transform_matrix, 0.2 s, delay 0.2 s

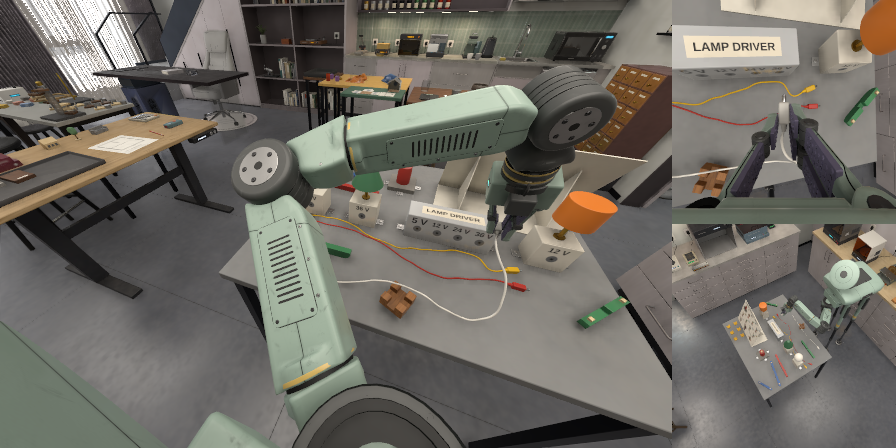R 667 -128 177, 30 -18 -94, -2 -98 19, 13. Base. Camera 232 34 482, 67 31 -67, 41 -91 0
matrix: 0.953 -0.024 0.302 0.667 0.034 -0.982 -0.185 -0.128 0.302 0.186 -0.935 0.177; gripper: 0.013
base: 0.000 0.000 0.000

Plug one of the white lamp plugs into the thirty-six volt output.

matrix: 0.962 0.043 0.269 0.682 0.095 -0.978 -0.184 -0.151 0.255 0.203 -0.945 0.105; gripper: 0.000
